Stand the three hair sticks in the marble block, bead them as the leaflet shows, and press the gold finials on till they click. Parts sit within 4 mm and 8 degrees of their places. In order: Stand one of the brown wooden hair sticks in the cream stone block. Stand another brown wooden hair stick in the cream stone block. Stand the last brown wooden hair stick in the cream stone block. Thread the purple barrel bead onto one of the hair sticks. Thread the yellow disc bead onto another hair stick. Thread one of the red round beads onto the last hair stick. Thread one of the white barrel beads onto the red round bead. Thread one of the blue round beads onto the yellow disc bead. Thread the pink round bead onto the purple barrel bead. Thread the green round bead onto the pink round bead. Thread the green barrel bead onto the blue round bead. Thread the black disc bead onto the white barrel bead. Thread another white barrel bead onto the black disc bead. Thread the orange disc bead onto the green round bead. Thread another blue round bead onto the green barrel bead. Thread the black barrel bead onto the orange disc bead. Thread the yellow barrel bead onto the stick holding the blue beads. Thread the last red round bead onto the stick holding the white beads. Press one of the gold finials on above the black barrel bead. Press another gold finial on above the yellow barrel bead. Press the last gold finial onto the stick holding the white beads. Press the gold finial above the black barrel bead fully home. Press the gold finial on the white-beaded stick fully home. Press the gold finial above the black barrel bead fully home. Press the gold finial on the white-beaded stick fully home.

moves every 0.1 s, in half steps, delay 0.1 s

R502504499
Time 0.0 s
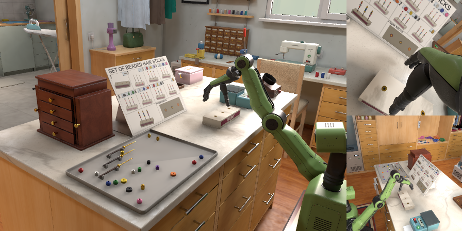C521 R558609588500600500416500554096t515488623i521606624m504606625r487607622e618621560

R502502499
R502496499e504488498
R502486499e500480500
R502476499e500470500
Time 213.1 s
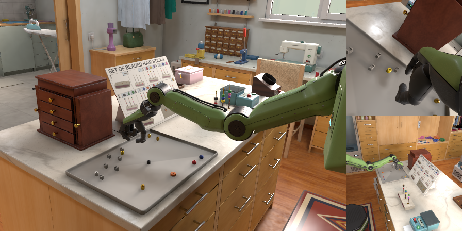C521 R469627504502600498409503542014t518526606i517568608m506543574r490540566e557588468

R485508479502492504500
hold
R500504498500500500500
R500502500
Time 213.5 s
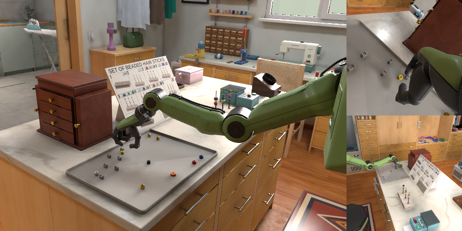C521 R466628501500600500407500538014t518526606i517568608m506543574r490540566e557588467

hold
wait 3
R498502502
hold
hold
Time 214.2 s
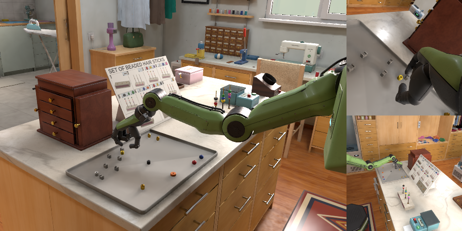C521 R466628501500600500407500538014t518526606i517568608m506543574r490540566e556588467

hold
B500500505
B500500519
R498502498 B500500537
B500500552
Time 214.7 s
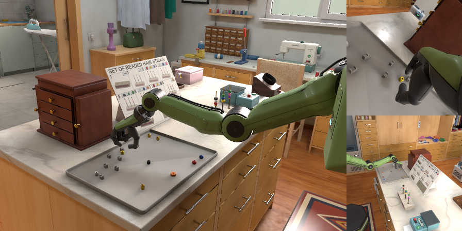C521 R462628496500600500406500535014t518526606i517568608m506543574r490540566e553588463

R496502496 B500500557
B500500553
B500500539
B500500520
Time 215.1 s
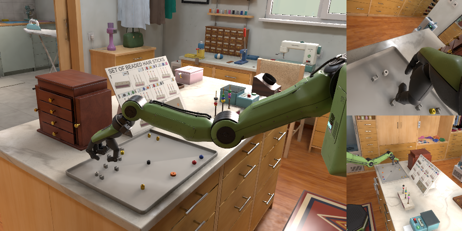C521 R448628469500600500402500519014t518526606i517568608m506543574r490540566e543588452

R503502505
hold
hold
hold
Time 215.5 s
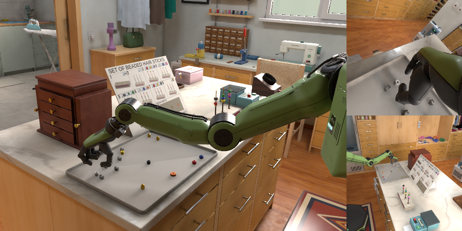C521 R447628466500600500402500518014t518526606i517568608m506543574r490540566e543588452

hold
R499518496t500501500i500499500
R498536491500498500500t500503499i500497499m500500498r500500498
R498542491t500501499i500498499m500501500r501500500
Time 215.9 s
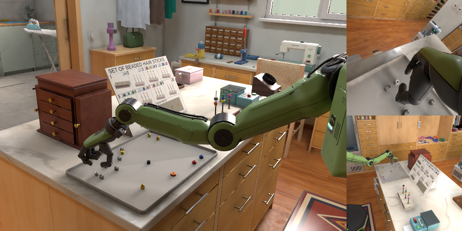C521 R447630466500600500402500518014t518526606i517567608m506543574r490540566e543588451

R499538496t500503499i501497498m500500498r500500498
R501524498t499500500i500499500m500500502r500500501
Rt500502500i500497500m500500499r500500499
Rt500502500i500497500m501500497r500500497
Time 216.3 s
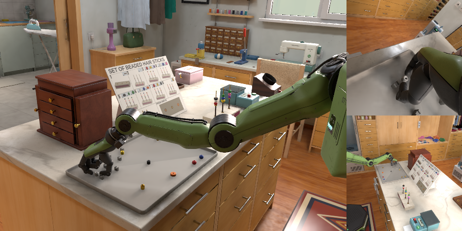C521 R447636465500600500401500517010t517529606i518565607m506543573r490540565e543589451

Rt500500501i500501501m500500501r500500501
hold
Rm500500502
Rm500501501
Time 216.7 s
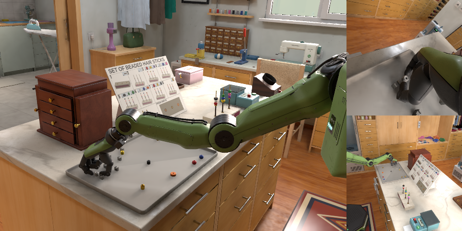C521 R447636465500600500401500517010t517529606i518565608m506543574r490540566e543589451

R498502499
hold
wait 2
Rt500505500i500495500
hold
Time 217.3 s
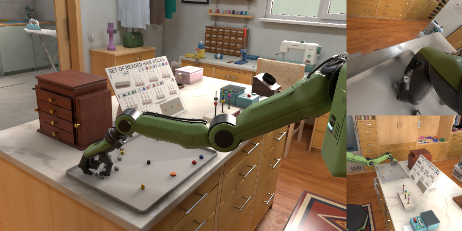C521 R447636465500600500401500517010t517529606i518565608m506544574r490540566e543589451

Ri500494500
Ri501494500
Rt500501500i501494500
Rt500499500i500499500
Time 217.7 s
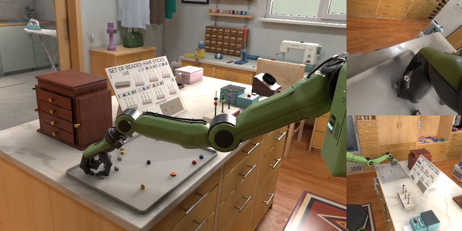C521 R447636465500600500401500517002t517534607i518558609m506544574r490540566e543589451

Rt500500498i500499498m500500499r500500499
Rt501502497i501498497m500500497r500500497
R500492500500500500500t501502498
R500472500t501503499i501496499m500500497r500500497
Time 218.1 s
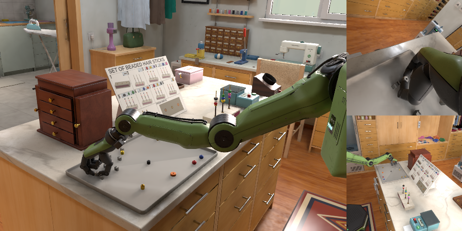C521 R447636465500600500401500517002t518534605i519557607m506544572r490540564e543589451

R506454510497506497500t500502500m500500497r500500497
R516444527493516494500i500496499m500500497
R528448551490526491500m500500497r500500497
R539458572491532487500m500500497
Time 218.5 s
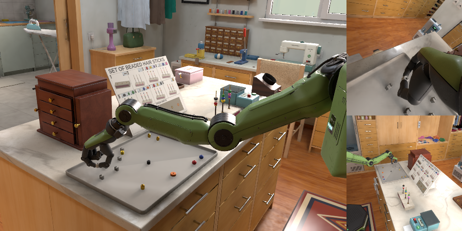C521 R449626468503600497403503524001t518534606i519557608m506544568r490540561e543588454

R548468585493534486500
R555472589495534486500m500501497r500501498
R559476590495534486500
R559478590497534487500
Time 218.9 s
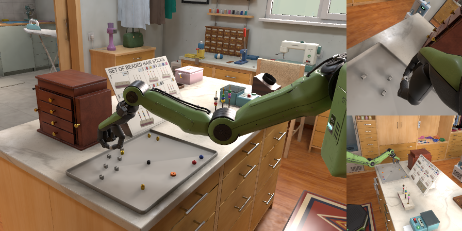C521 R460619485510599490413514547001t518534606i519557608m506545565r490541558e546587464

R561478590499534489500
R563478591500536492500
R565478590500536492500
R566478588500536492500
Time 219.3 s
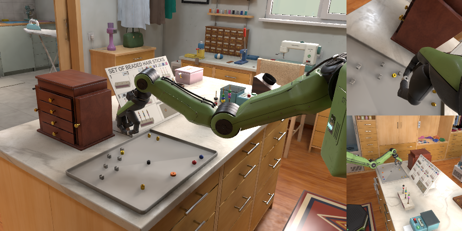C521 R472613504514598486429520567002t518534606i519557608m506545564r490541558e550586475

R566478586502536494500
R569478584503536497500
R571478585505536497500
R573476585505536497500
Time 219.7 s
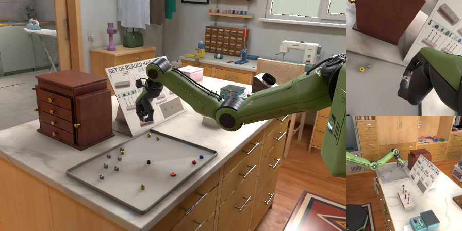C521 R486608522513598483449521584002t518534606i519557608m506545564r490541558e556585485

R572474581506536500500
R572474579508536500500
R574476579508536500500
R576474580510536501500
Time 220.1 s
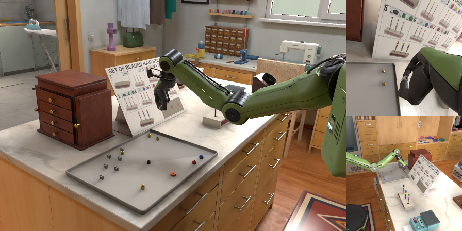C521 R500602539509599485473517595002t518534606i519557608m506545564r490541558e564582495

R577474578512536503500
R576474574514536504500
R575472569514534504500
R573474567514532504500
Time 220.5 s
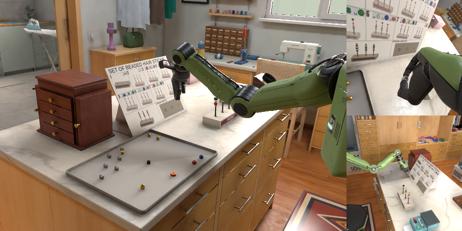C521 R515597556503600492499508600002t518534606i519557608m506545564r490541558e573580504

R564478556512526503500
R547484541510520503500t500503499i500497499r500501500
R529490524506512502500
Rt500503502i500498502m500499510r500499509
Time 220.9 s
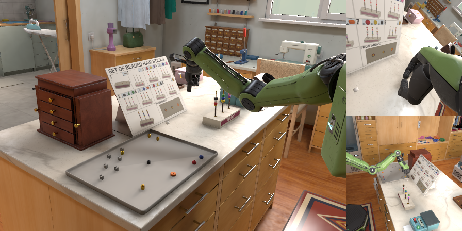C521 R526592567500600499516501599000t518537605i519553606m506545564r490542557e579577508

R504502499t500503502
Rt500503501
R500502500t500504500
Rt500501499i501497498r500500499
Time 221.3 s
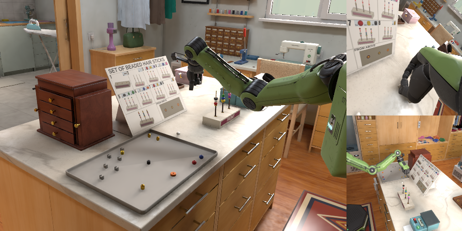C521 R527592567500600500517500598000t518540607i519552609m506544574r490541566e580577508

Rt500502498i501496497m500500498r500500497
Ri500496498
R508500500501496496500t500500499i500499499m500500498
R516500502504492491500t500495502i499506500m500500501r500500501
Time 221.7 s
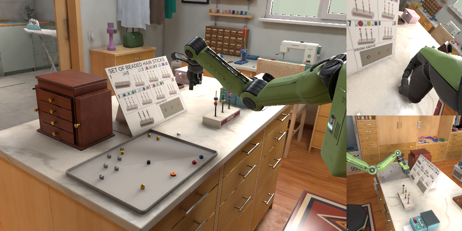C521 R527591567500600499517500599000t518540606i519551608m506544572r490541564e580577509

R528498505506484485500t500491501i498513500m500500502r500500502
R535496507508478477500t500490501i498513500r500500502
R540494506509476473500m500500501
R540494506509474473500t500497499
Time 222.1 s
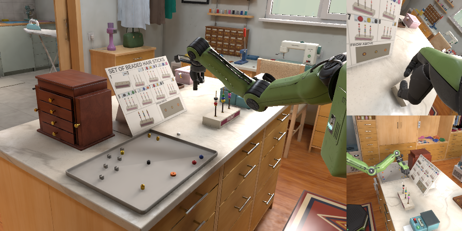C521 R533590569513599505504494600008t517530607i518564607m506544574r490541565e585578510

R540494506508476471500
R540494506508476469500
R540496506508476469500
R538496506506476469500
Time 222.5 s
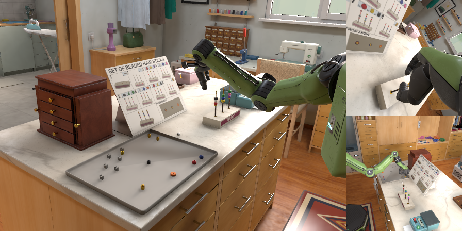C521 R542588571531594516484489598010t517529606i517565607m506544574r490541566e593579513

R536496503506478469500
R536496503506480469500
R536496503505480466500
R536496505505480466500
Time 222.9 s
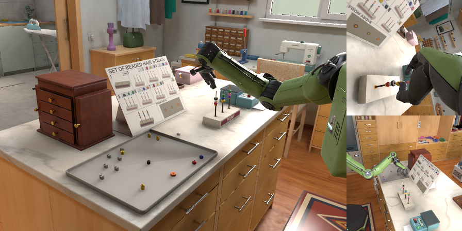C521 R550587572549583526466490594010t517529606i517565607m506544574r490541566e600578515

R534496505505482466500
R532496504502484468500
R526498503501488473500
R518500501501490480500
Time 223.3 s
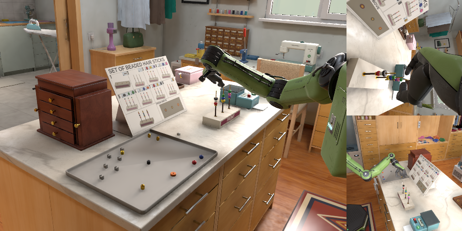C521 R558585574563569536453497588010t517529606i517565607m506544574r490541566e606577516

R510502501501494488500
hold
hold
hold
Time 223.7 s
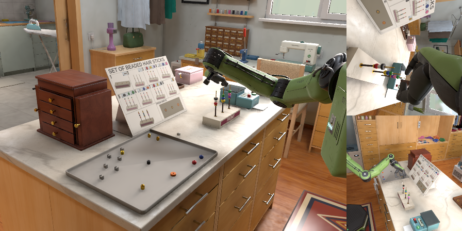C521 R560585574566564538450500586010t517529606i517565607m506544574r490541566e607577516

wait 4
B500500502
R502500499 B500500512
B500500528
R499502498 B500500546
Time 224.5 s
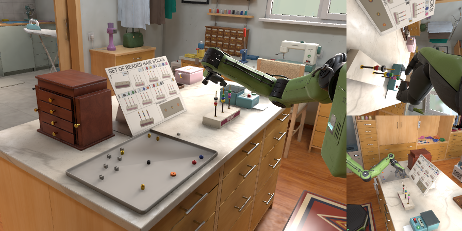C521 R554585572565564541447500585010t517529606i517565607m506544574r490541566e603576516

R495502496 B500500559
B500500567
B500500570
B500500568
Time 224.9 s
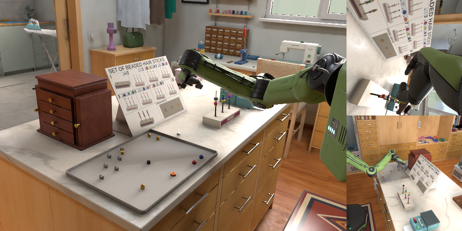C521 R522585556556564552432500573010t517529606i517565607m506544574r490541566e581577510

B500500560
B500500547
B500500531
hold
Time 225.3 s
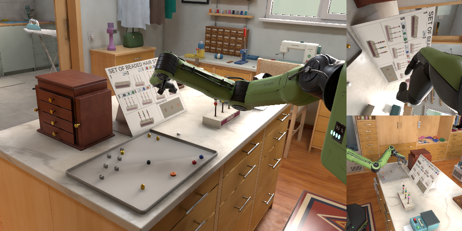C521 R499585539548564560422500563010t517529606i517565607m506544574r490541566e564577503

R502502504
hold
hold
hold
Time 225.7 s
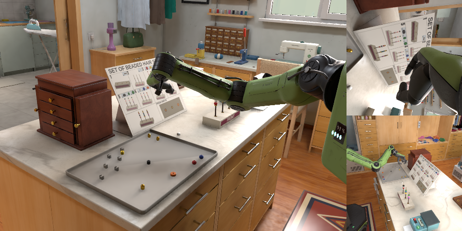C521 R499585540548564560422500563010t517529606i517565607m506544574r490541566e564576503

hold
R506518505500504500500
R512538511500506497500
R520560517501510496500
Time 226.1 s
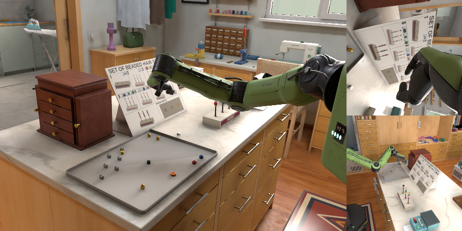C521 R501588541550564559424501564010t517529606i517565607m506544574r490541566e565577503

R526574521501512496500
R531584522501512498500
R532588523501512498500
R534590525500512500500
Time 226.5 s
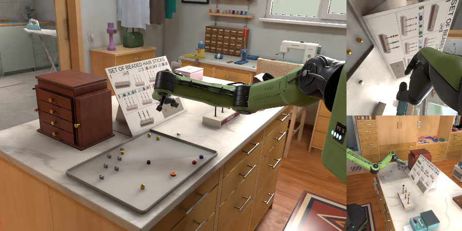C521 R507605546557562554429502571010t517529606i517565607m506544574r490541566e570581503

R535590523500510500500
R532586521500508503500
R527578517499506504500
R519560511499504504500
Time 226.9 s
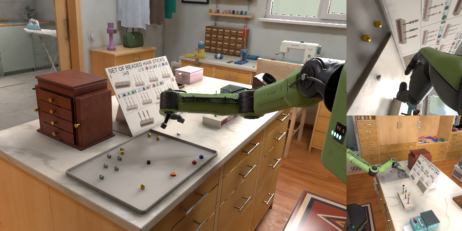C521 R514622550559563551434501575010t517529606i517565607m506544574r490541566e575585503

R511542505499502504500
R503524502
hold
hold
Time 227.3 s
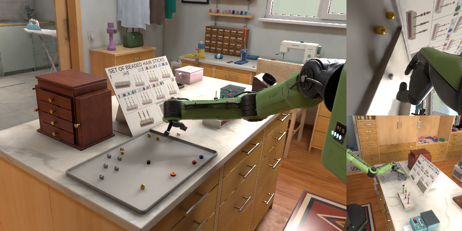C521 R516627551558564550435500576010t517529606i517565607m506544574r490541566e577586502

hold
hold
hold
R497502498
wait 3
R498522499500492500500
R498540499500482500500
R500546497500478500500
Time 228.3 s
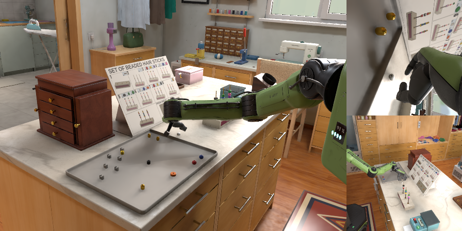C521 R516630551556564552432500573010t517529606i517565607m506544574r490541566e579587503

R498536499500482500500
R498522499499490502500
R496512499
R496506499500498500500
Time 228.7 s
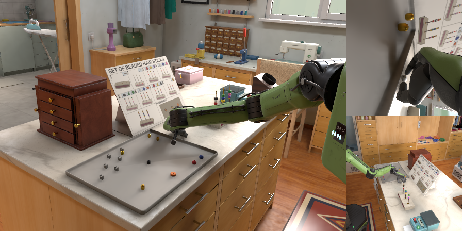C521 R516635551550564558425500566011t517529606i517565607m506544574r490541566e582587503

hold
Rt501500501
Rt501504501i501496501
hold
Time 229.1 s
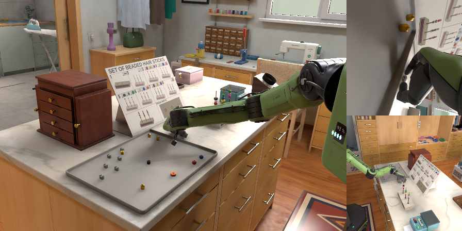C521 R516635551550564558424500565010t517529606i518565608m506544574r490541566e582587503

Rt501504500i501495500
Rt500503500i500494500
hold
Rt500502500i500495500
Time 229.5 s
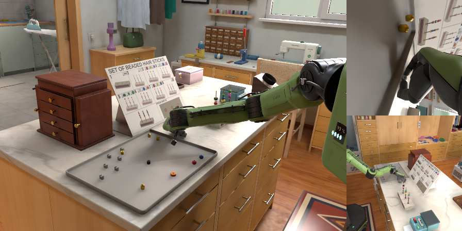C521 R516635551550564558424500565003t517534607i518560608m506544574r490541566e582587503

Rt500502500i501494500
Rt500498499i500498499
Rt501501498i501497497m500500499r500500499
Rt501502498i501497497m500500497r500500497
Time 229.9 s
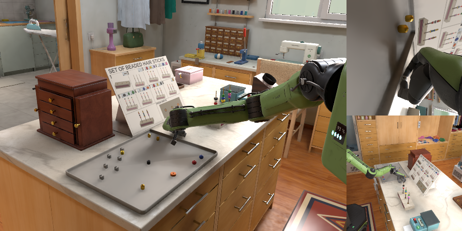C521 R516635551550564558424500565003t517533606i518558608m506544574r490541565e582587503

R498504499500502500500t501504498i501496498
R498492499500508500500m500500497r500500497
R497478500502514501500t500502499m500500497r500500497
R494468501501518506500t500501500i500498500m500500497
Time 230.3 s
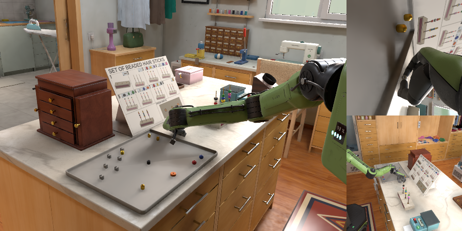C521 R516633551553564555428500569001t518534606i519557607m507544570r490541561e581587503

R494464498502520511500m500500497r500501498
R490466493503520520500m500500499
R485470489505520528500
R482480484502520531500
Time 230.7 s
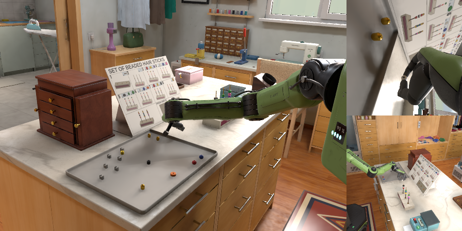C521 R514626550551571549439489579001t518534606i518557608m507544567r490542560e578585503

R479488478501518533500
R476494475500518534500
R476496475498516533500
R474500474497516535500
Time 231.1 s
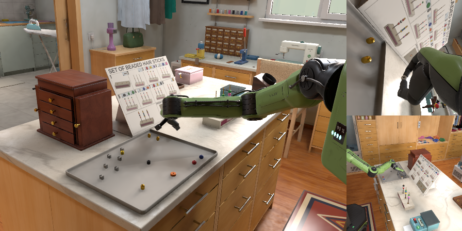C521 R509624545538582543454477586001t518534606i518557608m507544568r490542560e576586502

R475502472497516535500
R475502472497516535500
R474502471495516534500
R474504471494516535500
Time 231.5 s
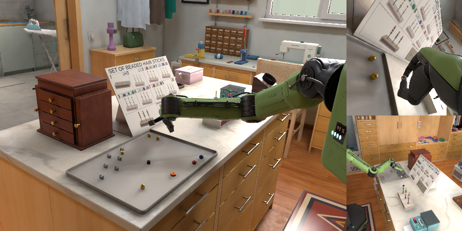C521 R503624539521591537471470591001t518534606i518557608m507544568r490542560e575588501

R474506471494516535500
R473504473493514534500
R474504471493514534500
R474504471491516533500
